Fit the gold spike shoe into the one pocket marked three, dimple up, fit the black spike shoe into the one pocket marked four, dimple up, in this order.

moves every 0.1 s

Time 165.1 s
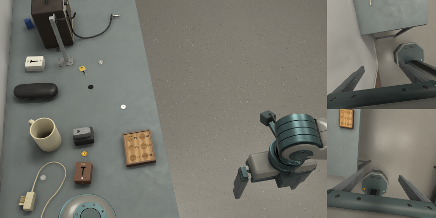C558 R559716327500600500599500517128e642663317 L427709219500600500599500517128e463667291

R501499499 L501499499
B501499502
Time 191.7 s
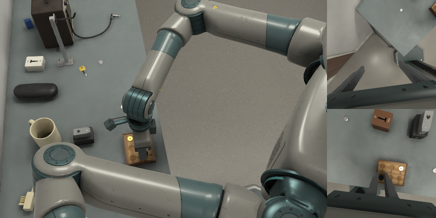C558 R480768376498600493485506599019e522692455 L484709246500600500547500588128e449667318

R500507501
R500507501
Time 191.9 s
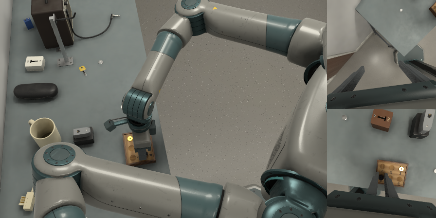C558 R480769377498600493485506599019e522693455 L484709246500600500547500588128e449667318

R501506500
R501504500
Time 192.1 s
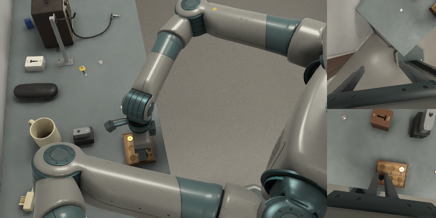C558 R480770377498600493485506599019e522693455 L484709246500600500547500588128e449667318

R501503500
hold
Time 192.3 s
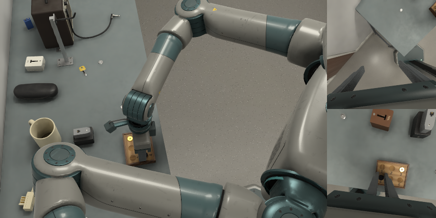C558 R480771376498600493485506599019e522694455 L484709246500600500547500588128e449667318

hold
hold
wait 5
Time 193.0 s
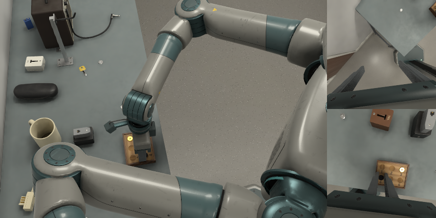C558 R479771376498600493485506599019e522694455 L484709246500600500547500588128e449667318

R501499501500500500510
R501499501500500500504
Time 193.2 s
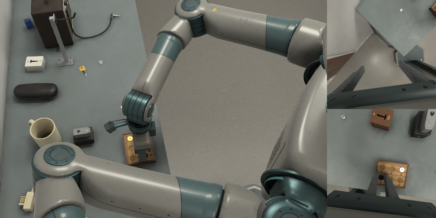C558 R479771376498600493485506599020e522694455 L484709246500600500547500588128e449667318

hold
hold
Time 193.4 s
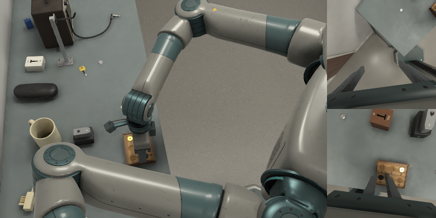C558 R479771377498600494485506599029e522694455 L484709246500600500547500588128e449667318

hold
hold
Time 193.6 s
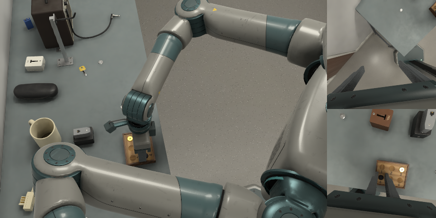C558 R479771377498600494485506599023e522694455 L484709246500600500547500588128e449667318

hold
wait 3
R502493500
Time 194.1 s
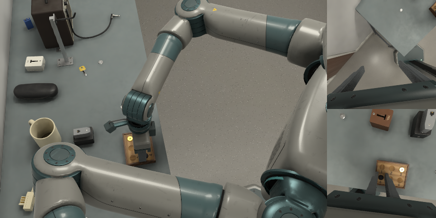C558 R479771377498600494485506599023e522694455 L484709246500600500547500588128e449667318

R503484500
R510470501
